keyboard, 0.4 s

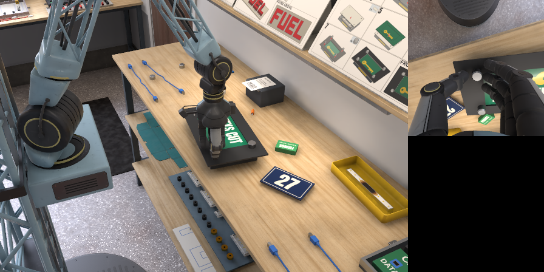R 17 789 1065, 0 100 0, -11 0 99, 31, tips 0 -28 176, 30 25 178, 0 26 178, -30 25 178. Camera 869, -1 57 82, 100 2 0

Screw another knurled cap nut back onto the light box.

> d1 f1 q42 x1
